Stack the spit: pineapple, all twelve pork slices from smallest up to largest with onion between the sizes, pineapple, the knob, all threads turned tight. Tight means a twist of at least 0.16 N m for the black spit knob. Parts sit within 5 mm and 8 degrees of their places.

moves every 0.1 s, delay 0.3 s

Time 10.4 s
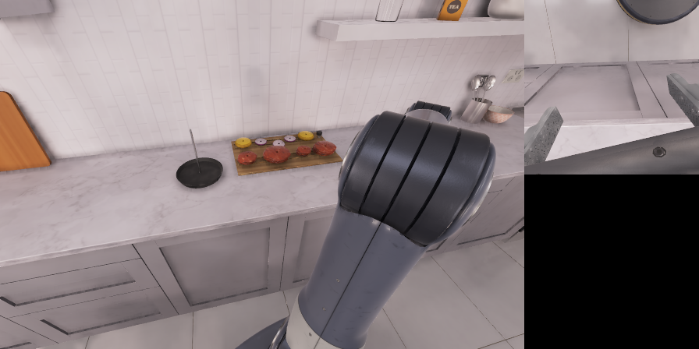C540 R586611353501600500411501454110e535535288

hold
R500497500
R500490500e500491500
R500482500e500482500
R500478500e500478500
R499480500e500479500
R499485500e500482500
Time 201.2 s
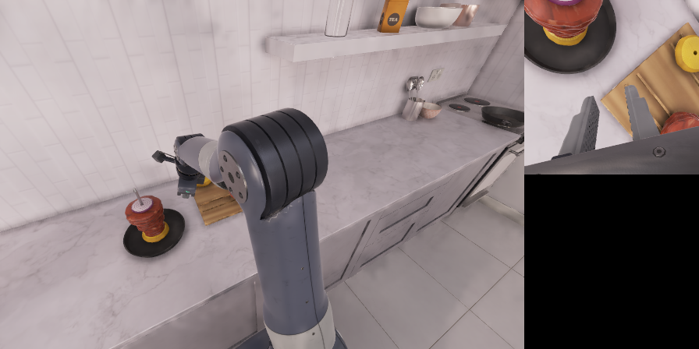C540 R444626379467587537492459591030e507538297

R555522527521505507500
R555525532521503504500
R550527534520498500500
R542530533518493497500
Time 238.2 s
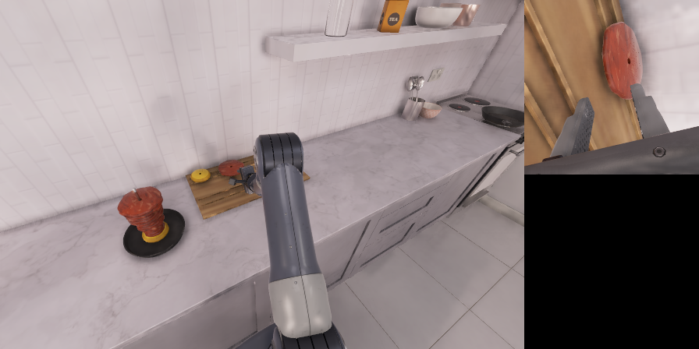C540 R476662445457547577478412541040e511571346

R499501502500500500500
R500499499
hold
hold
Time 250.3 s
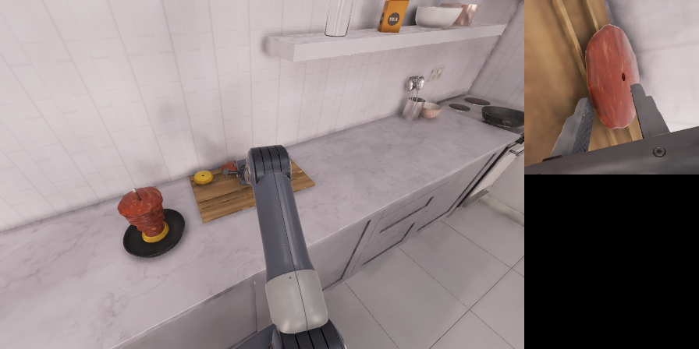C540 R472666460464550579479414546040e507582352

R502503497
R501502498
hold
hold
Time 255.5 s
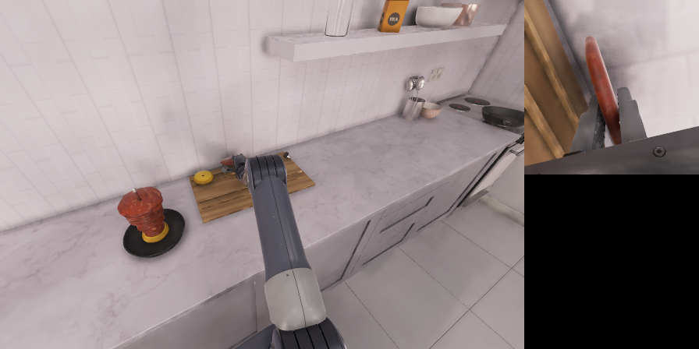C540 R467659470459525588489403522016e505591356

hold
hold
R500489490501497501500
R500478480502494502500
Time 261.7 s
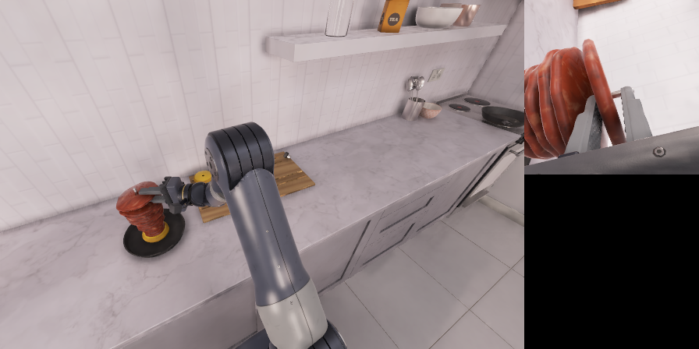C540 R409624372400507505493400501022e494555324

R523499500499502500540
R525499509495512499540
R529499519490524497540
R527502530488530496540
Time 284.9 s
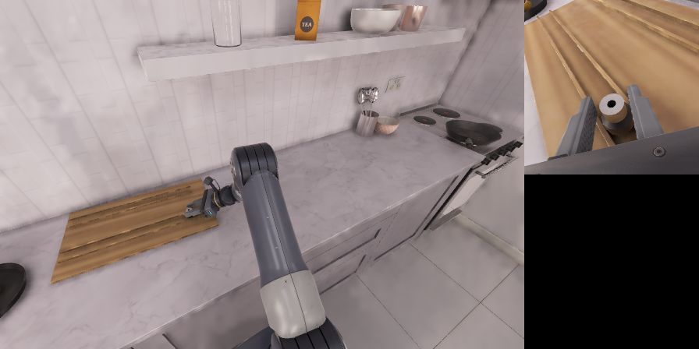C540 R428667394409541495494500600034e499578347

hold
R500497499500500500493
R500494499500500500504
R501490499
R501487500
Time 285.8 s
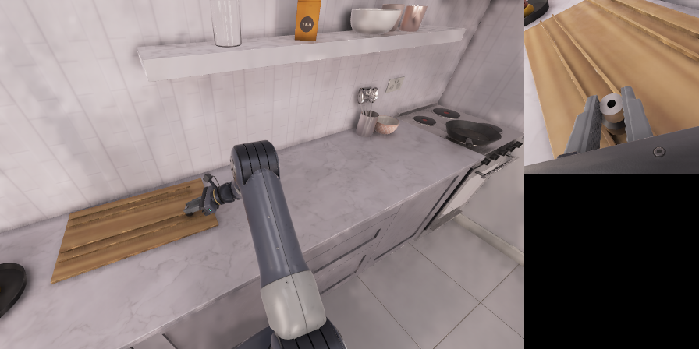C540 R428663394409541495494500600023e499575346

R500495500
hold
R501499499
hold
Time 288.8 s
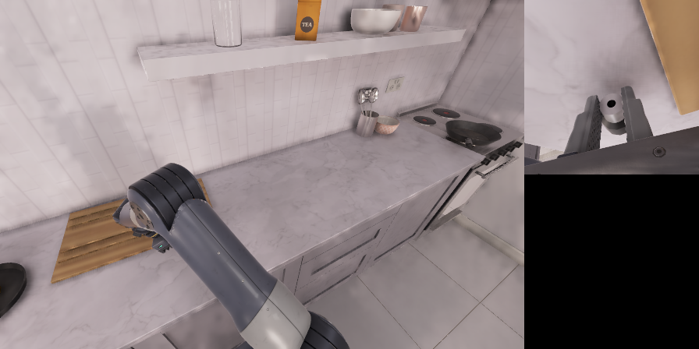C540 R438673358549587512478500597022e464570315

R502499500
R502500501
hold
R502499500
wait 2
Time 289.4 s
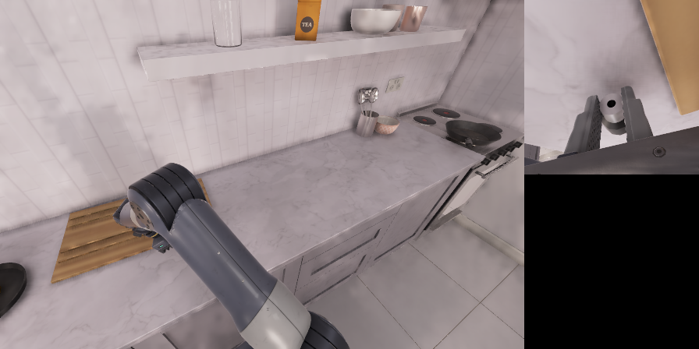C540 R438673359549587511478500597022e464570315

R501500499
R501503499
R501504500
R501504500
R502504500
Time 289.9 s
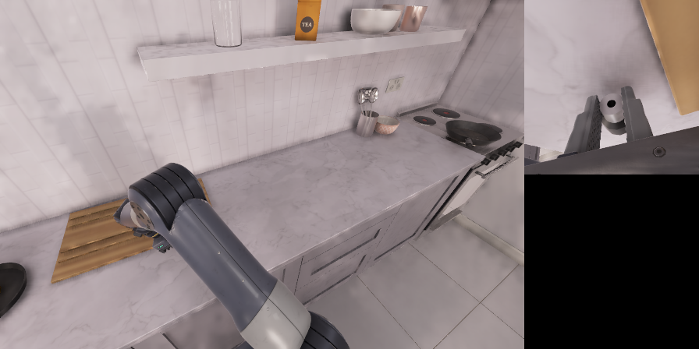C540 R438673359549587511478500597022e464570315

R502504499
R501503499
R501503499
hold
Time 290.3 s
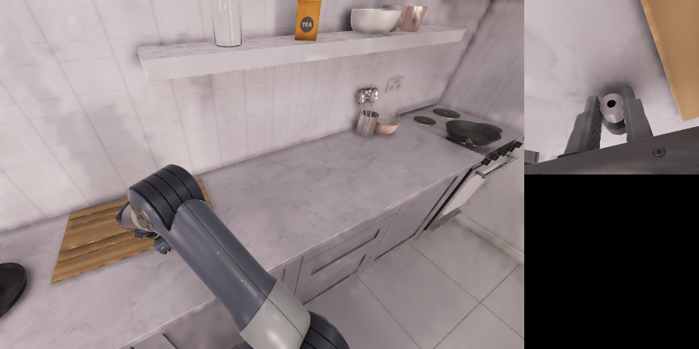C540 R438676359549587511478500597022e463571316

R501499500
hold
hold
hold
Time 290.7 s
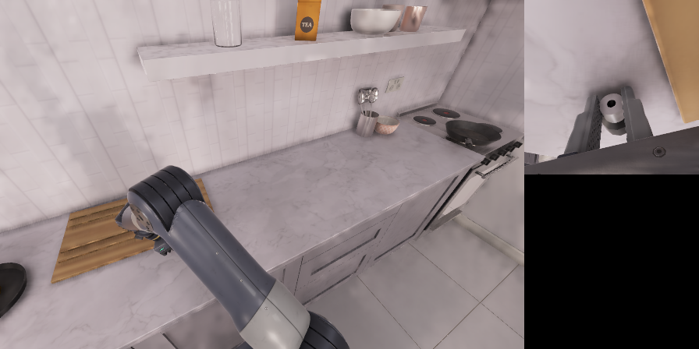C540 R438676359549586512478500597022e463572316

hold
hold
R502499500500500500533
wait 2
R501499499
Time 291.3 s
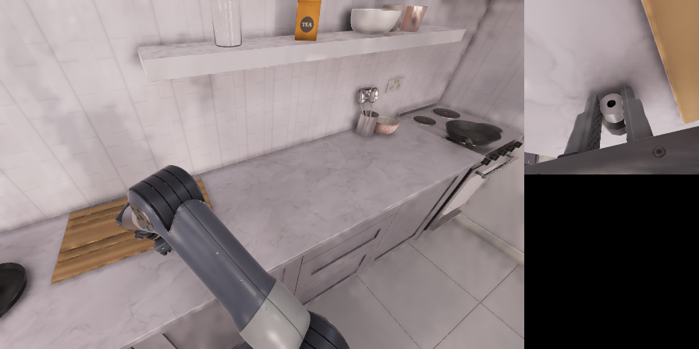C540 R438676359549587511478500597022e463572316

hold
hold
hold
hold
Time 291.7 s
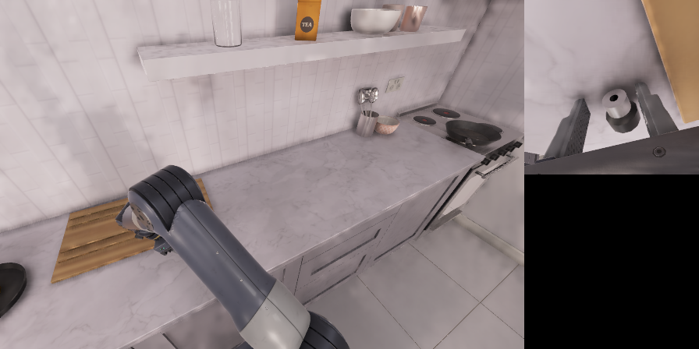C540 R438676359549587511478500597054e463572316

R501497500
R501493500
R502488500499500502500
R503482500498500505500
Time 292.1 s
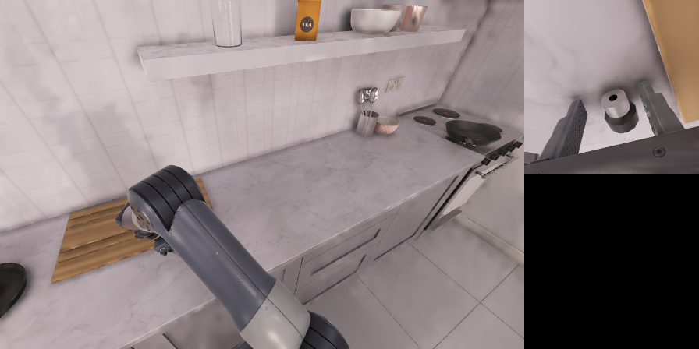C540 R438676359549587511478500597055e463572316

R505480500497500511500
R506481501496500519500
R508486501494500527500
R510490501492500533500
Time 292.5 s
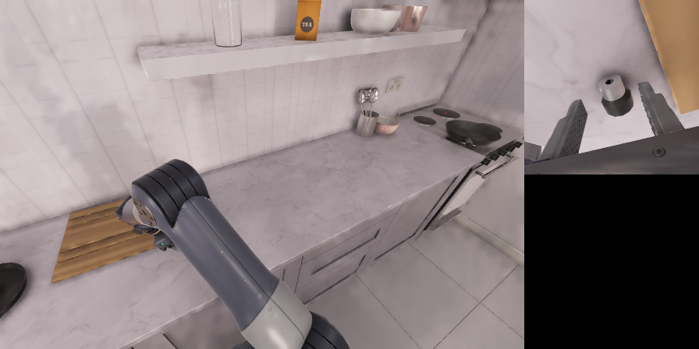C540 R439670359544589510478501597055e466568315

R511494501492501536500
R511496502491501539500
R511498502491501538500
R510499503492501536500
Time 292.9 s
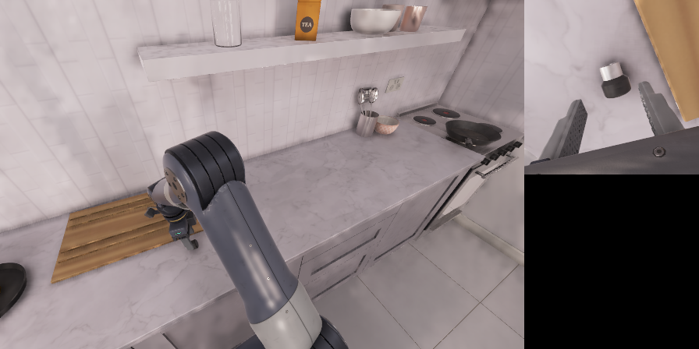C540 R442665359503600500477501597055e483554314

R508499503494501531500
R506499502495500525500
R504499501496500518500
R503499500498500511500
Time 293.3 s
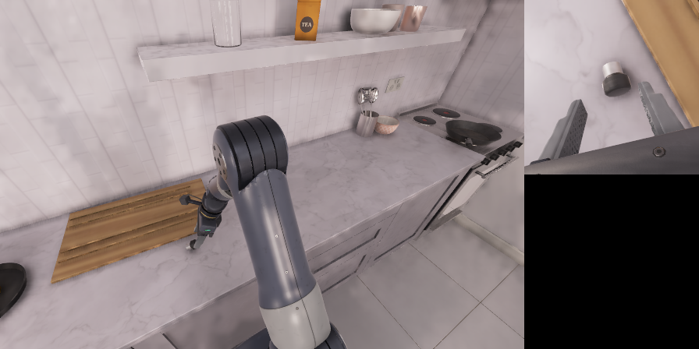C540 R447665360451586488478501597055e499549319

R502500499499500507500
hold
hold
hold
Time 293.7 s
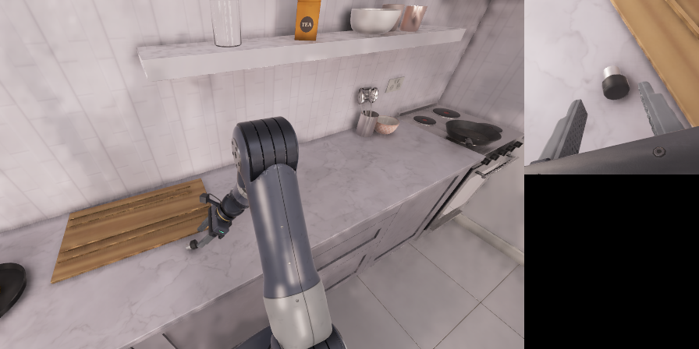C540 R448665361432572484478500597055e504553326

hold
hold
R500499500
hold
R500500499
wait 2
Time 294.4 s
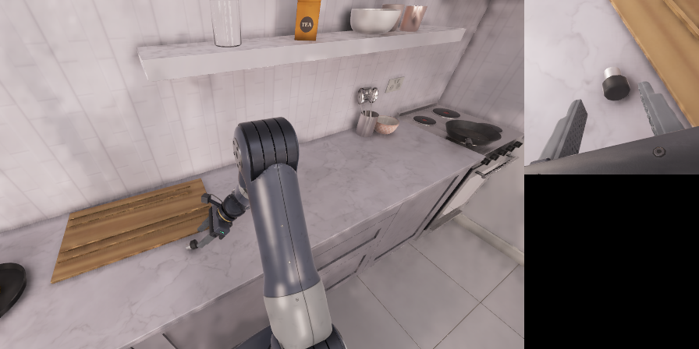C540 R448665361431571484478500597055e505554327

R494505500500497500500
R488512500500494500500
R486517498
R488518496500499500494
R491515496
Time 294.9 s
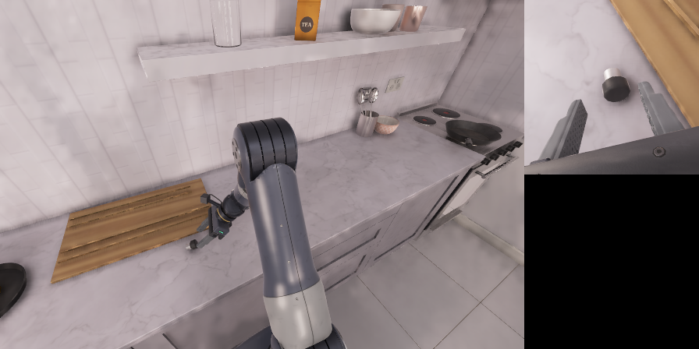C540 R447666361431571483476500597055e504555328

R492511497500500500494
R495508498
R497504499
R499501499
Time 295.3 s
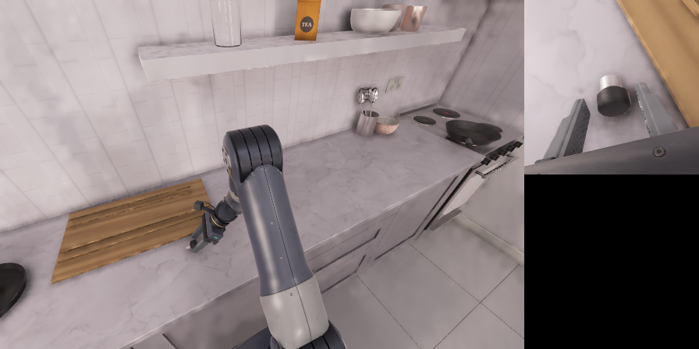C540 R441674360432571480472501596049e499560333

hold
hold
R501500499501500500482
hold
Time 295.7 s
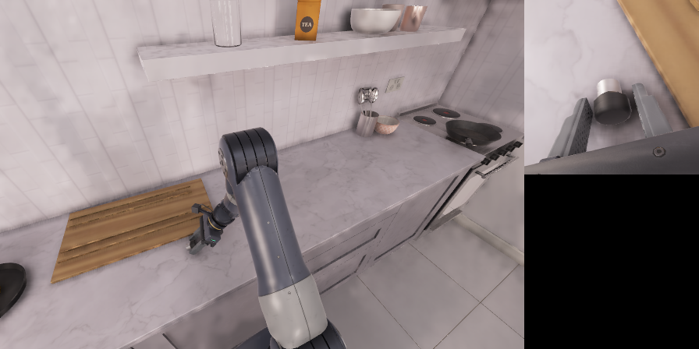C540 R439676360432571480472501596044e497562334

hold
hold
R501498500
R501496500
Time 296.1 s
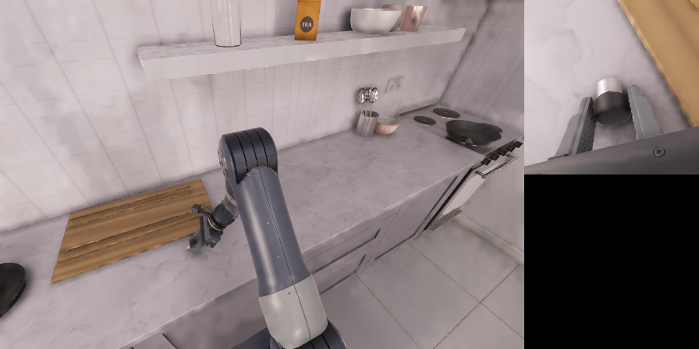C540 R440676360432571480472500596033e497562334

R501494500
R500489499500500500490
R500484499
R501481499
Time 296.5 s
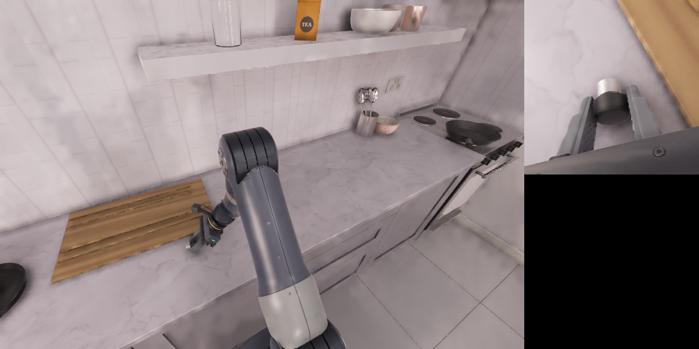C540 R440675360432571480472500596032e497561333

R501482500
R501487500
R500492500
hold
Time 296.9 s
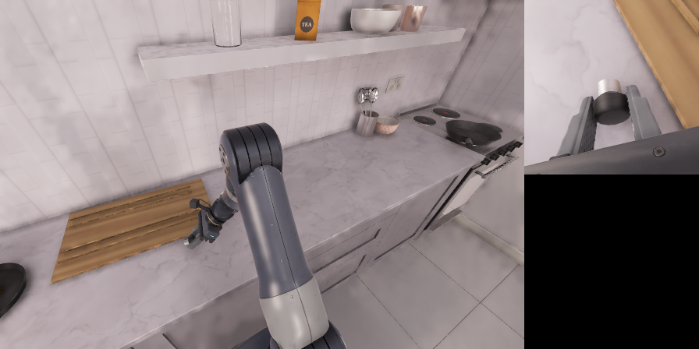C540 R440669360433571481472500596032e498557330

hold
hold
R501488500506491502500
R500477500513481504500
R499474501517477504500
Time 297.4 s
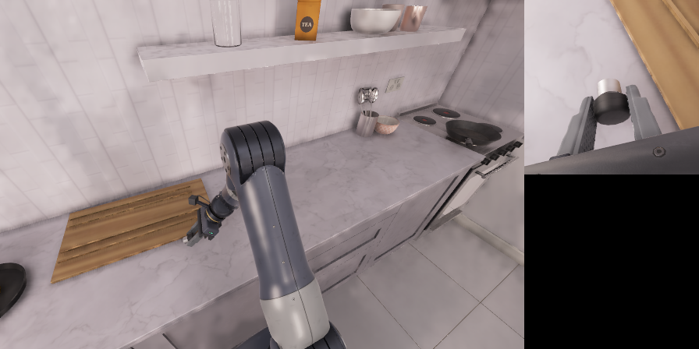C540 R439666360433571480472500596032e499556328

R497475503518476504500
R496476504519475504500
R496478505519475504500
R495479505519474504500
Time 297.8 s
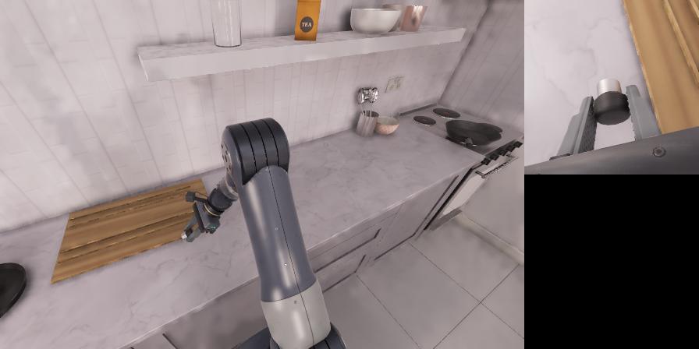C540 R439659360434572477452484586032e501553324

R495481505518475504500
R494481507518475504500
R494482507518476504500
R494482507518475504500
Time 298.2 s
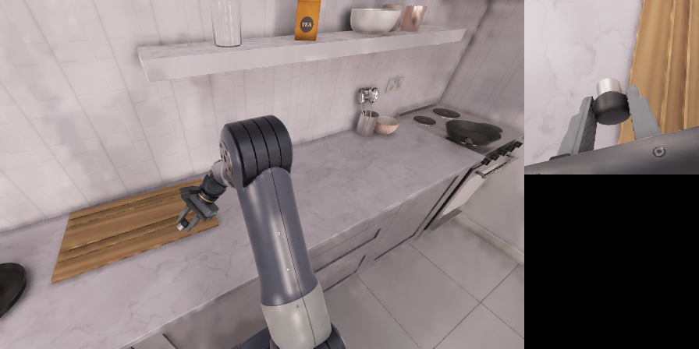C540 R437649362440576474426459553032e501550321

R494483507518476504500
R493483508518475505500
R493484508518475505500
R493484508518476504500
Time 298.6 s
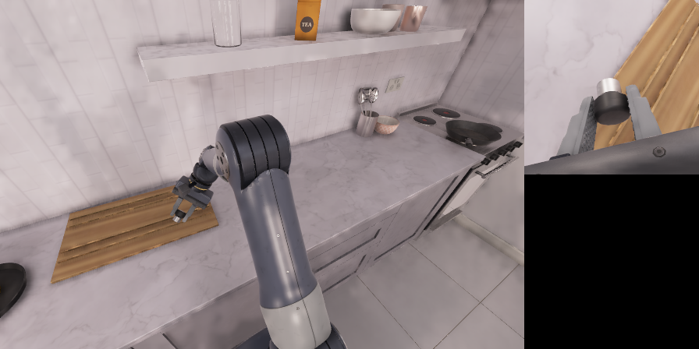C540 R434641365445580474416446509032e500549319

R493483508519476504500
R493484509519476504500
R493483510519475504500
R492483509518475504500
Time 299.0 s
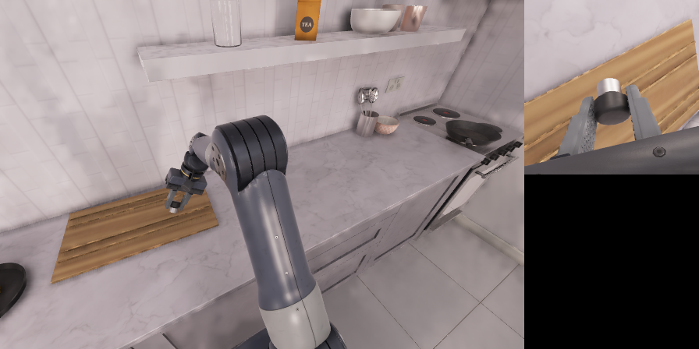C540 R431634369450583476426444463032e498549318

R492482509518475504500
R492482510518475504500
R491481511519475504500
R490480511519476504500
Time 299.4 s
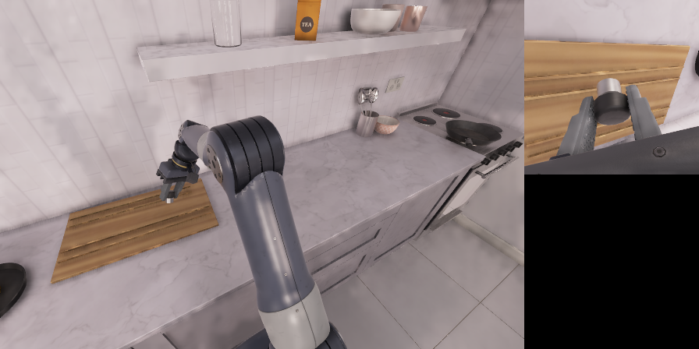C540 R427627373453586482451457424032e497549317

R490479510518476504500
R491478510517477504500
R493480509514481504500
R496487505509489502500
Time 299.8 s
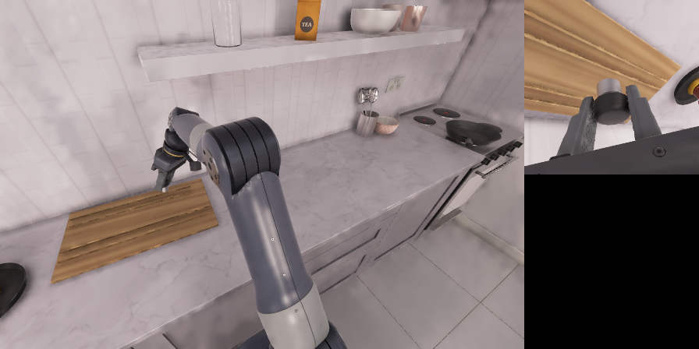C540 R423619378453588489486480403032e496549316

R500495501503497501500
hold
hold
hold
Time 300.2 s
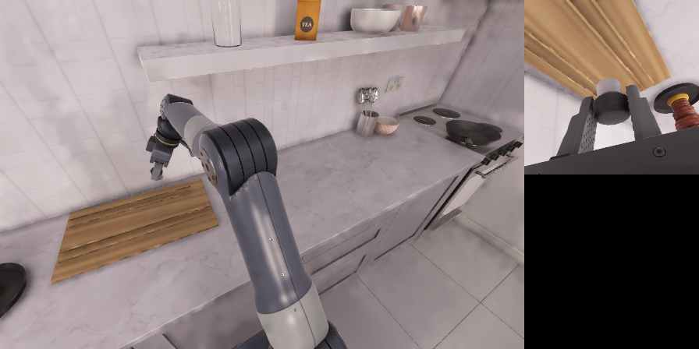C540 R419611382452587494513501401032e495550317

hold
B500502500
R501499499500499500500 B500507500
B500514500
B500523500
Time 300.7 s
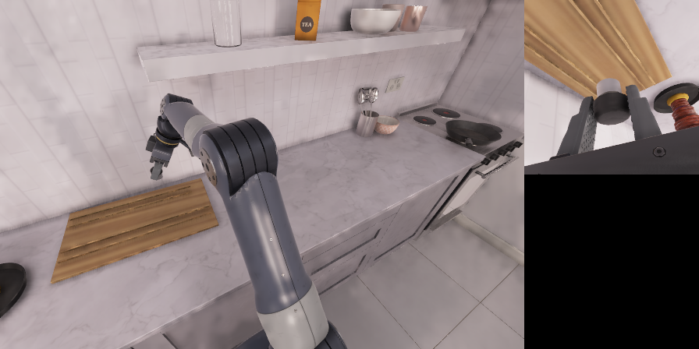C540 R419611382451587494514501401032e495550316

B500531500
R499500498 B500537500
B500543500
B499549500
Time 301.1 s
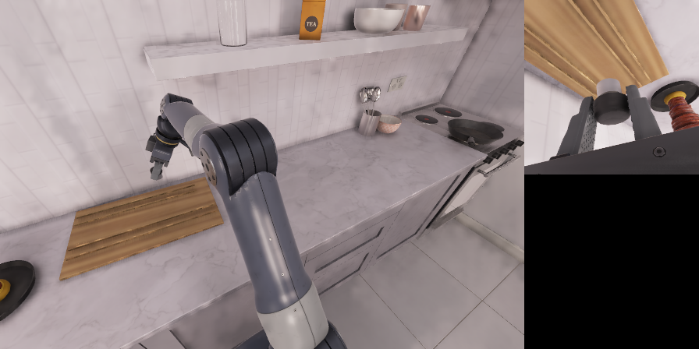C540 R419611382451587494514501401032e496550317

B499555500
B500559501
B500564501
B500566500
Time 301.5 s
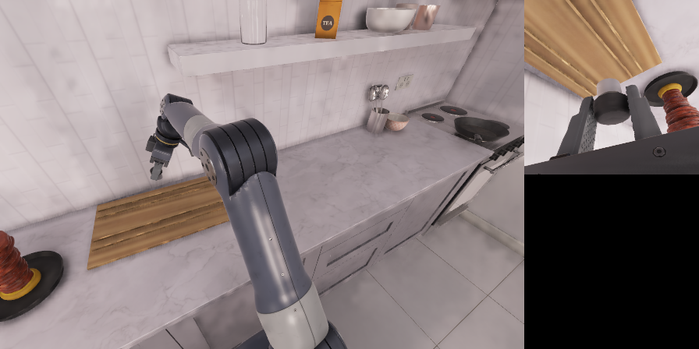C540 R419611382451587494514501401032e497550318

B500568500
B500570500
B499571500
B499571500
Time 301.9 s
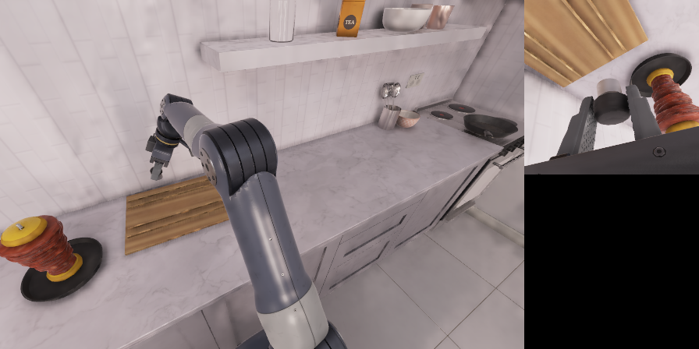C540 R419611382451587494514501401032e498550318

B499569501
B500568501
B500564500
B500560500
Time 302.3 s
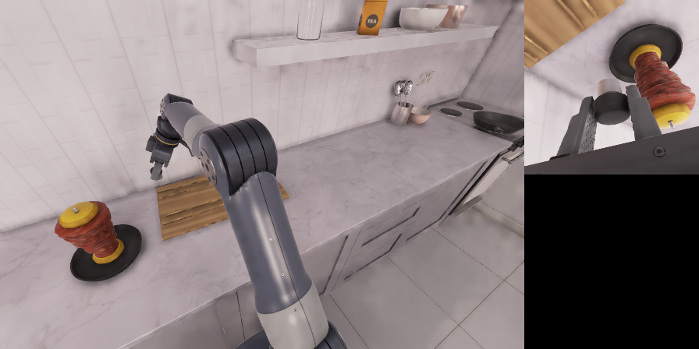C540 R419611382451587494514501401032e498550319

B500557500
B500552500
B499546500
B499540500
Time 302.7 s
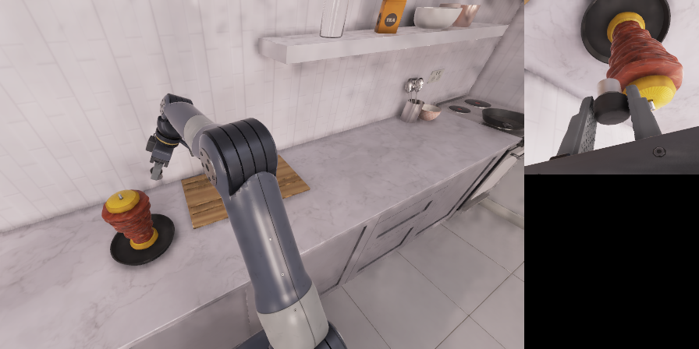C540 R419611382451587494514501401032e498550318

B500532500
B500526500
B500518501
B500510500
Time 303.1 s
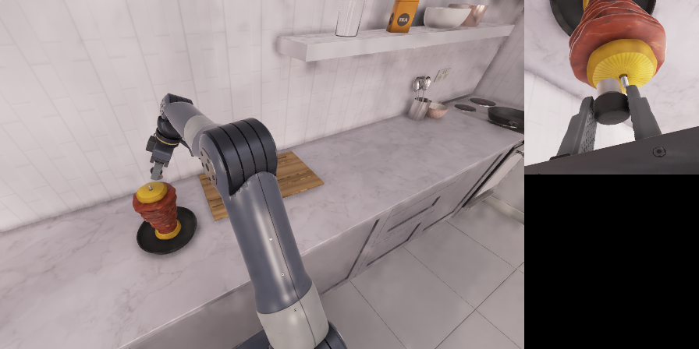C540 R419611382452587494514501401032e497550318

hold
hold
hold
hold
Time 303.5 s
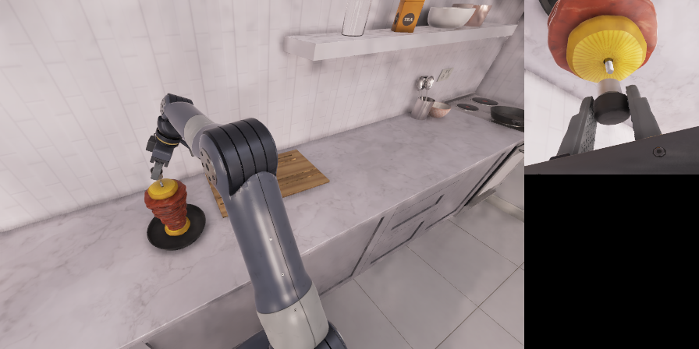C540 R420611382452587494514501401032e495550317

R501500498
R502500497500501500500
R502501497
R501503497
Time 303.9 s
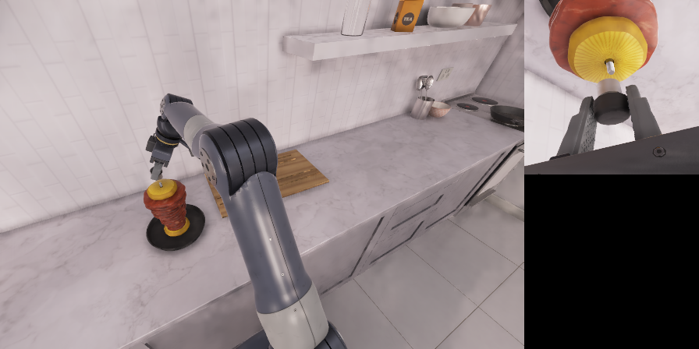C540 R419611382451587494514501401032e495550317

R501506497
R501506498
R501503499
hold
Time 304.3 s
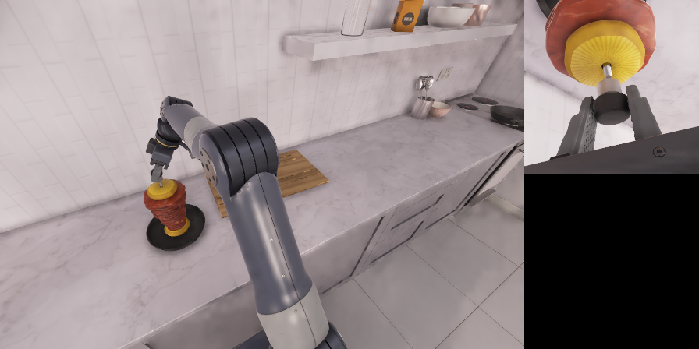C540 R419613381451587494513501401032e495549316

hold
hold
hold
R502499499
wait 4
R501500499
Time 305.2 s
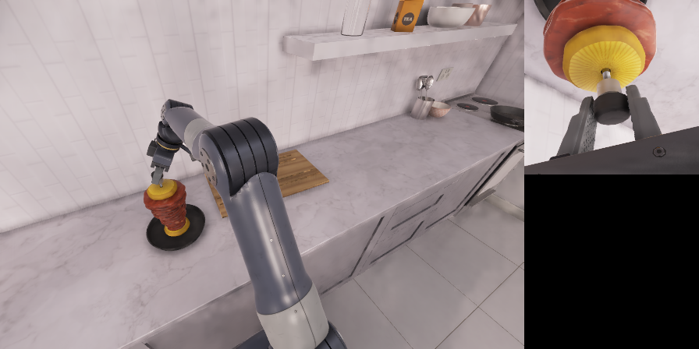C540 R420614380451587494514501401032e495549316

R501502499
R501504499
R501505499
R501505499
R501504499
R502504499
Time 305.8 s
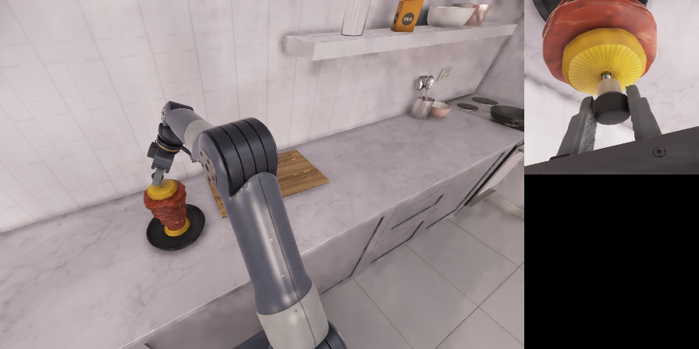C540 R419616380451587494513501401032e495549316

R502503499
R501499499500500500500
hold
hold
hold
